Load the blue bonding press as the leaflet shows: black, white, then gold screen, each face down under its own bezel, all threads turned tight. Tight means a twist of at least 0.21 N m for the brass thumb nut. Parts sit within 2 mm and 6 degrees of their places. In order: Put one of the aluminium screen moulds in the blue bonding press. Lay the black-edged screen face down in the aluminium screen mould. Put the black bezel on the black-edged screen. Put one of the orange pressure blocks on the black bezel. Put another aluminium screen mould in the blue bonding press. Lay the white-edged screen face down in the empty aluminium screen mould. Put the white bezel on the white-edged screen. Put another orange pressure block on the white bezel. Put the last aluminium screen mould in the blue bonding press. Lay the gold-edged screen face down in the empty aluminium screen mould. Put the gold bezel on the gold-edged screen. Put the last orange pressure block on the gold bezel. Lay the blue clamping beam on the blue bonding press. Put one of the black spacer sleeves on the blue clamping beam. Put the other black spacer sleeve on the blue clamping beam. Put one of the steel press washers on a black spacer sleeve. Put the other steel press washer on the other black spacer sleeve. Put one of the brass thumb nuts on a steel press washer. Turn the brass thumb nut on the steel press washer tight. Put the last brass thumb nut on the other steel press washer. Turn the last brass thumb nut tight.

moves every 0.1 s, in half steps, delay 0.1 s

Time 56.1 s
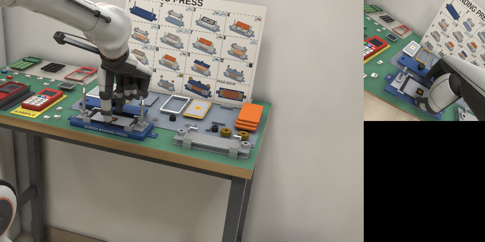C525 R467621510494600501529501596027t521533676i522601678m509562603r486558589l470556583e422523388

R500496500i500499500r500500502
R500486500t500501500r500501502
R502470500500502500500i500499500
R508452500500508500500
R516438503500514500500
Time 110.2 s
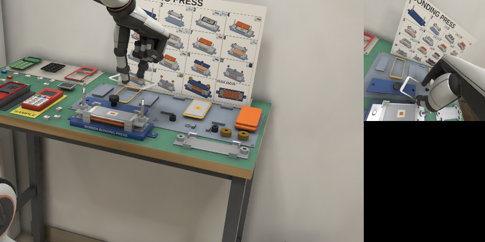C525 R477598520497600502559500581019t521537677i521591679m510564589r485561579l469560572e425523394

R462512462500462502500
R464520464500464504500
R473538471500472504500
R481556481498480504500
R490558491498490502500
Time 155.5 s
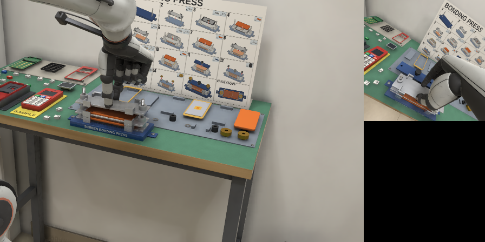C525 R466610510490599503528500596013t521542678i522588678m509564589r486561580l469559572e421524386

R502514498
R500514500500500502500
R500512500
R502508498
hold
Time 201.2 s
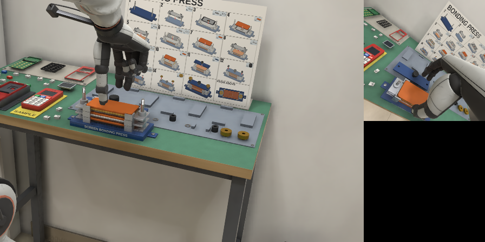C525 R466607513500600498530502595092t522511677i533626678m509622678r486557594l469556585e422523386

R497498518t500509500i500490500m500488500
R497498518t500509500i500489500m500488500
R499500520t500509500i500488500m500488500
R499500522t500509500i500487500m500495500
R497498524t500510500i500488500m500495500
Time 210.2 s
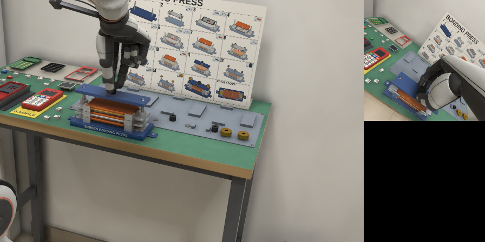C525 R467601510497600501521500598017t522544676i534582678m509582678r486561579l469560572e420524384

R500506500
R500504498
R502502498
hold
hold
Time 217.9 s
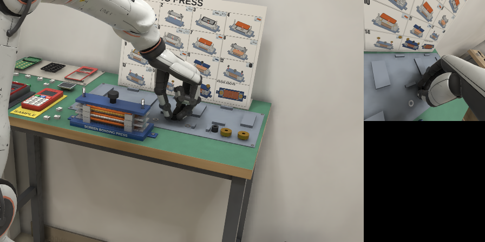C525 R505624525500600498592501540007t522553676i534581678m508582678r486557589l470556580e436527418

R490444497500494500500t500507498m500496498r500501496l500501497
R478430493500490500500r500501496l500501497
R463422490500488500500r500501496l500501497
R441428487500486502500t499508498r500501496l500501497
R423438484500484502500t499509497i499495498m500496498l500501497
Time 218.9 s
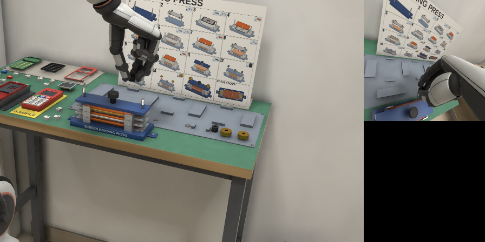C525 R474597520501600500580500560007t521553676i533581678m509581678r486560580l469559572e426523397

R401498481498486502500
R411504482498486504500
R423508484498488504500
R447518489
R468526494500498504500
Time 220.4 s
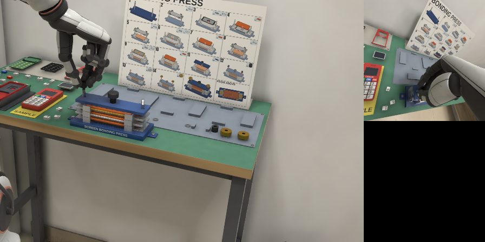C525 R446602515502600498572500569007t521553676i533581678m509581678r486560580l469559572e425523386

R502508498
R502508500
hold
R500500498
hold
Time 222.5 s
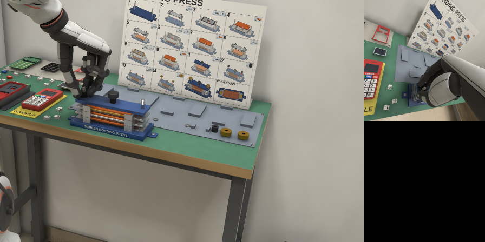C525 R446609515502600498572500569010t521551677i534582678m509583678r486560580l469559572e425523387

Rt500490500i500510500m500508500r500499505l500500503
R502500498t500489500i500511500l500498504
Rt500490500i500511500m500504500r500496506l501497508
Rt500498500r500499508l501498507
R500492500t500502500
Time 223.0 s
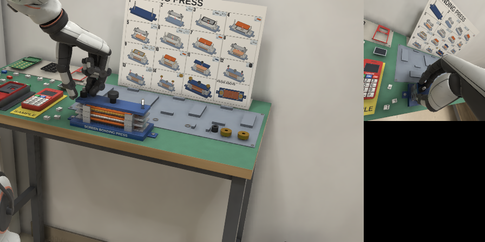C525 R446609515502600498572500569031t521540676i533593677m509591678r486558585l469557577e425523387

R500480500i500497501r500501505l501500502
R508462498i500495501r500500503l501500502
R522448497500498500500i500495500
R546448500500492500500l500499502
R576466500500488500500
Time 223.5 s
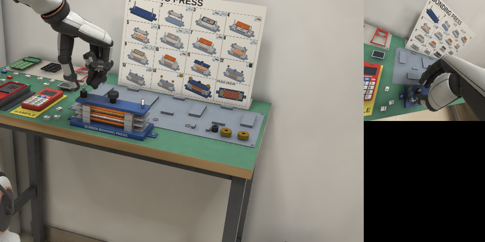C525 R447604515502600499572499569029t521542677i534592678m509591678r486557593l470556583e425523386

R598482499500484502500l500500501
R606492499500484502500
R606498497500484500500
R606500499502484498500
R608500499502484498500
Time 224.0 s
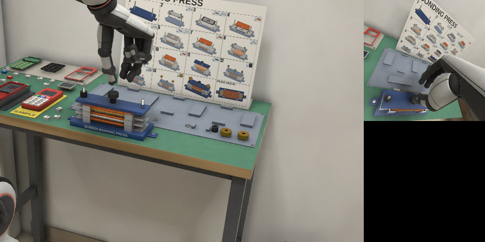C525 R470597514500600498562502578028t521542677i533591678m509591678r486557594l470556585e423523388

R608500499502484498500
R606500499502484498500
R606500499502484500500
R606506497502484500500
R606514497502484500500
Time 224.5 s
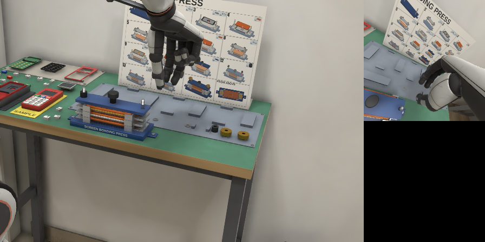C525 R501597514500600498547502588028t521542677i533591678m509591678r486557594l470556585e429523400

R600526499502486500500
R596538499502486498500
R582554498502486498500
R562568499502486498500
R540572500502490498500
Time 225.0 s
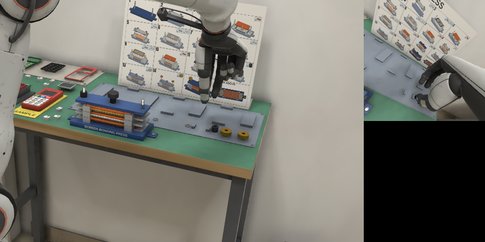C525 R528606514499600499533502594028t521542677i533591678m509591678r486557594l470556585e445528412

R518562499500494500500
R502542498
R498522498502500498500
hold
R498498498
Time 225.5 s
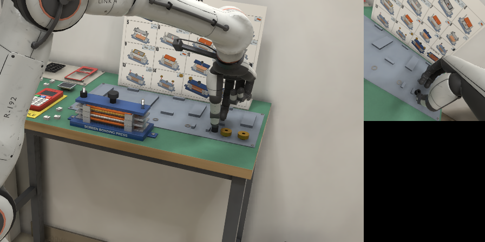C525 R533620513499600499528501596028t521542677i533591678m509591678r486557594l470556585e452530416

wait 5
R498498498
hold
hold
R498508498
R498518498
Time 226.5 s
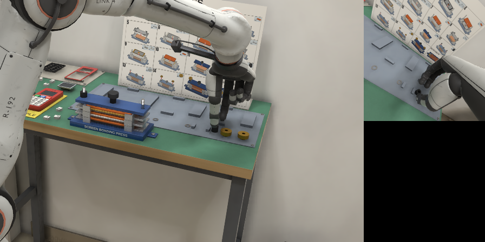C525 R533620513500600499528501596028t521542677i533591678m509591678r486557594l470556585e452530416

R500524498
R500522500
R500516500
R498508498
hold
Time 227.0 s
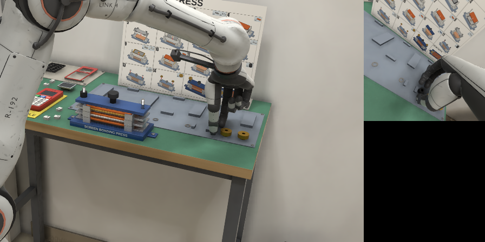C525 R533626514500600499528501596028t521542677i533591678m509591678r486557594l470556585e453531417

hold
hold
Rt500504500i500496500m500495500
hold
Ri500495500m500495500
Rt500504500i500495500m500495500
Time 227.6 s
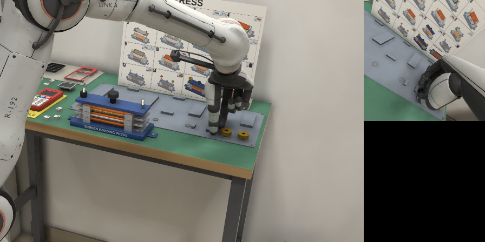C525 R533626513500600499528501596021t521545677i534587678m509586678r486557594l470556585e453531417

Rt500504500i500495500m500495500
Rt500505500i500495500m500495500
Rt500505500i500495500m500495500
Rt500506500i500495500m500495500
Rt500503499i500499499m500499499
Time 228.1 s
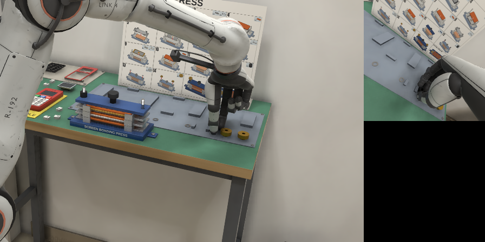C525 R533626513500600499528501596010t521549677i534581679m509579679r486557594l470556585e453531417

Rt501506498i499498499m500499499r500500499l501500498
Rt501509497i499496498m500497498r500500496l501500496
Rt501510497i499495498m500496498
R500496498i499493498m500495498r500500496l501501496
R500484498r500500496l501501496
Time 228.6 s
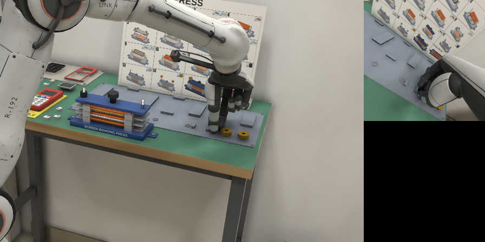C525 R533626513500600499528501596007t521551676i534580678m509579678r486557590l470556581e453531417

R498468498r500500496
R494452498t501508498i499496498r500501496l500501497
R482442495t502506499i499497499m500496499r500501496l500501497
R468430492r499501496l500501497
R449430487m500497498r499501497l500501497
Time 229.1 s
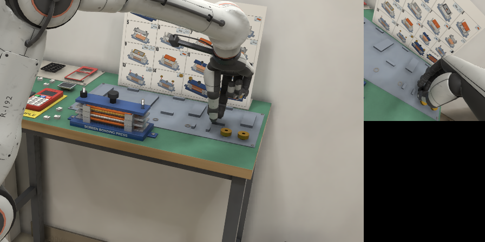C525 R531615513500600499528501596007t521550677i534580678m509578678r486558584l470558575e450529415

R429438484t501508498i499496499m499496498r499502498
R413450480t501509497i499495498r500502498l500501498
R405464477t501510497r500502498
R401478477m500496498r500502498
R401488477i498494498
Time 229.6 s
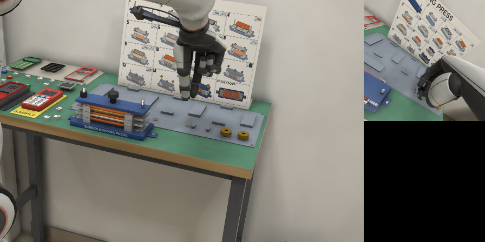C525 R513602509501600500528500596006t521551676i534580678m508578678r486560580l469559572e434524403

R407494479
R419498480
R435500485
R449502489
R468504492
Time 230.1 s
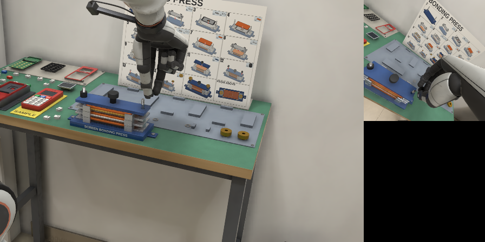C525 R488600504501600500528500596006t521551676i534580678m509578678r486561579l469559572e422523389

R486504497
hold
Rt502506498i499495498m500498499
hold
R500500498r499500500
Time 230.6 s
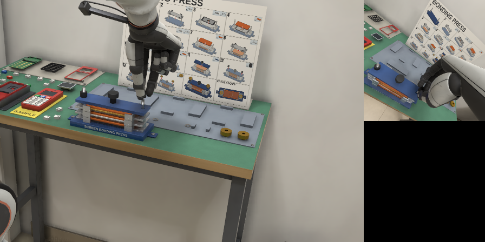C525 R485601503500600499528501596007t521551676i534580678m509578678r486561579l469559572e420523387

Ri499496499
hold
R502502498500500498500
R502504498
R500504500502500498500
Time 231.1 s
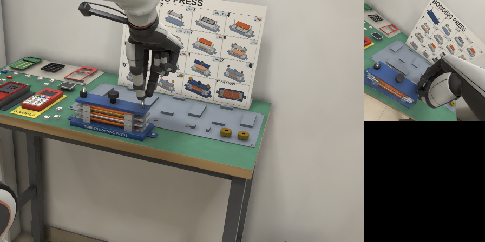C525 R486602503501600499528501596007t521551676i534580678m509578677r485561579l469559572e420523387

R500504500
R500506500
R500508498
R500508498
R500506498
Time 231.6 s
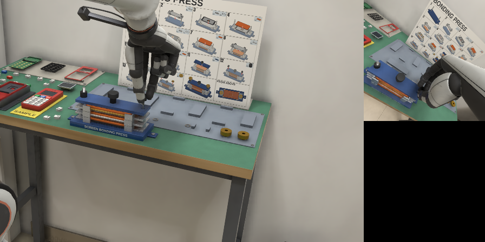C525 R485604503501600500528500596007t521551676i534580678m509578677r485561579l469559572e420523387

hold
hold
R500498500
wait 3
R502500500
hold
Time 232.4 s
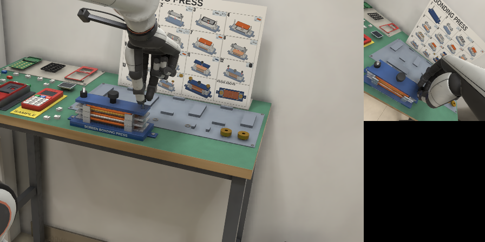C525 R485604503502600500528500596007t521551676i534580678m509578678r485561579l469559572e420523387

hold
Rt501505499i499494498l500500501
hold
hold
R500504498
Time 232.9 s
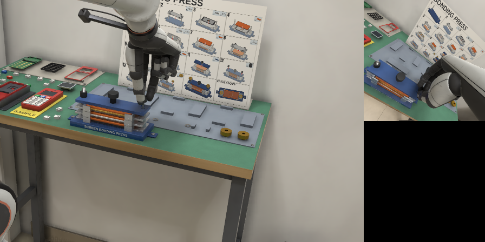C525 R486604503502600500528500596007t521550676i534579678m509578677r485561580l468559573e420523387

R500512498
R500518500
R500518500500500502500
R500516498
R502512498
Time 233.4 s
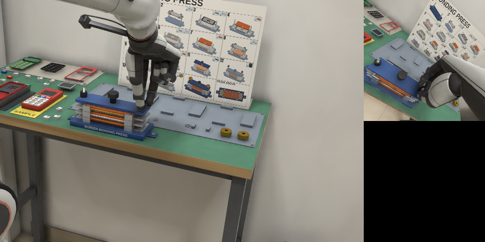C525 R486608503501600500528500596007t521550676i534579678m509578677r485561580l468559573e421523388

hold
R500502500t501507498l501500500
Rt501508497
Rt501509497
Rt501507498
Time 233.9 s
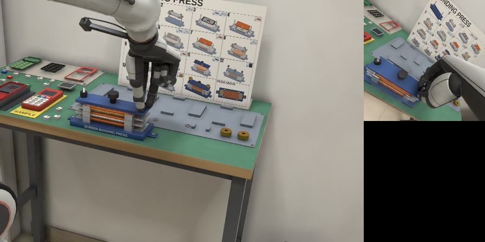C525 R486609503501600500528500596007t521551676i534579678m509578677r485561580l469559573e421523388

Rt500502500i500499500m500499500
Rt500499500i500501500m500501500l500500501
Rt500498500i500501500l500500501
Rt500497500i500502500m500502500l500501500
Rt500497501i500503500m500503500l501500500
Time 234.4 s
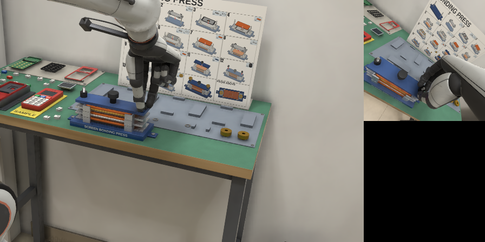C525 R486609503501600500528500596009t521550676i534580678m509579678r485561580l468559573e421523388

Rt500493501i500508500m500508500r500499502l501499501
Rt501491501i500510500m500509500r500498506l501498505
Rt501491500i500509500r500499505l501497507
Rt500498500r500498509l501499505
Rt500502500i500504501
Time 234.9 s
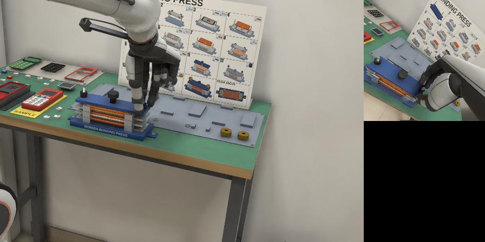C525 R486609503501600500528500596027t521541677i534589677m509589678r485559585l469557578e421523388

R500494498t500503500r500499506l501500502
R500484498l501500502
R500474500t500501500i500499500r500500502l500500502
R500466500i500497500l500500502
R500466500498500502500
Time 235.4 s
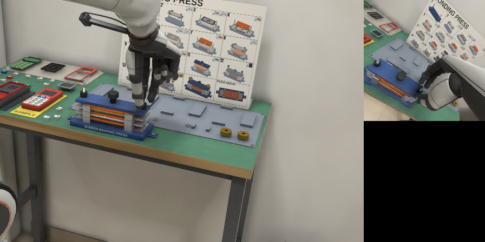C525 R486606503501600500528500596027t522543677i534593678m509589678r485558593l469557582e420523388

R500468500i500498500r500500501l501499501
R500482500l501499501
hold
Rl501499501
hold
hold
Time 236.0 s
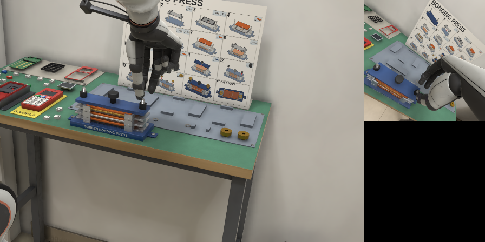C525 R486600503500600499528501596025t522543677i534589678m509589678r486557594l470555584e420523387

Rt500494501i500509502m500495497
Rt499477503i497527504m499479480
Rt500459502i493540502m499474455
Rt500455499i493545497m500481441
Rt501469496i492532494m501495458
Rt500481496i494516496m501499480
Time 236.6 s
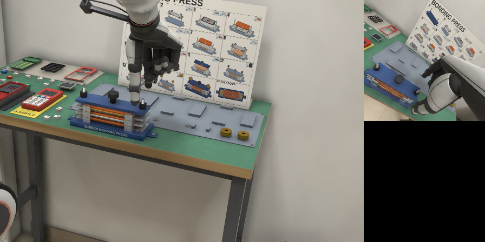C525 R486600503500600499528501596072t521504679i528632681m507561630r486557594l470555585e420523387

Rm501499492
Rm500500494
Rm500501496
Rt500505501i499493502
R502498502500498500500t500511501i499486502
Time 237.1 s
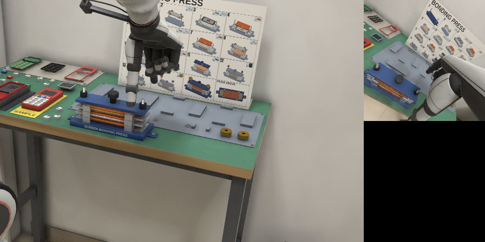C525 R486600503500600499528501596099t521485675i522648676m509562606r486557594l470555585e420523387

R502498506500496500500t500515501i500482502
R504498510500494500500t500512500i500487500
R507498514500492500500t500511500i500489500
R509500518500488500500t500512500i500489500
R509502520500484500500t500512500i500488500
